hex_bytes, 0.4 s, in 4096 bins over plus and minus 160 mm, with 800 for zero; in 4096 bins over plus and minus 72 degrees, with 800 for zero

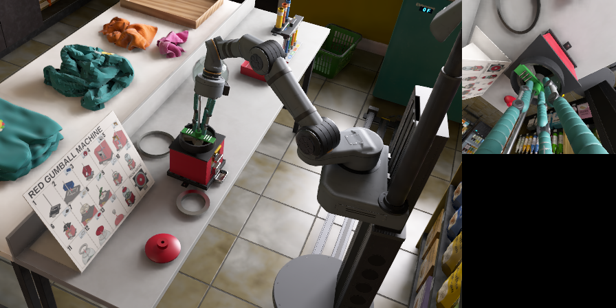R -17 1171 1386, -14 94 -30, 37 33 87, 26. Base. Camera 1362, 5 68 73, 100 -8 0

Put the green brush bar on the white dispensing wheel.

800800800800800800A72800800800
